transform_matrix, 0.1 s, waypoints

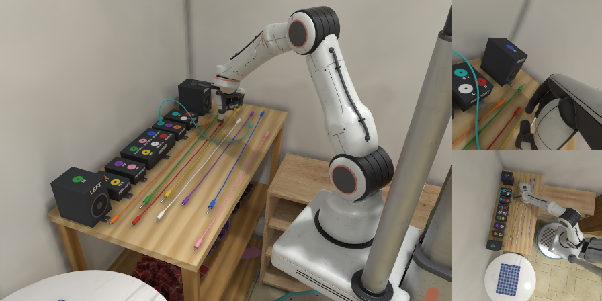R 704 -285 909, 14 -5 -99, 48 -87 11, 6, tips 25 47 154, 25 87 157, 9 61 105, -14 57 94, -30 55 85. Base. Camera -112 773 1620, 50 -67 -55, -80 -60 1
matrix: 0.867 0.479 0.135 0.704 0.489 -0.871 -0.049 -0.285 0.094 0.109 -0.990 0.909; gripper: 0.006; thumb: 0.025 0.047 0.154; index: 0.025 0.087 0.157; middle: 0.009 0.061 0.105; ring: -0.014 0.057 0.094; little: -0.030 0.055 0.085
base: 0.000 0.000 0.000

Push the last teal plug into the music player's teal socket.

matrix: 0.961 0.235 0.147 0.688 0.246 -0.967 -0.064 -0.297 0.127 0.098 -0.987 0.899; gripper: 0.007; index: 0.025 0.087 0.156; middle: 0.009 0.062 0.106
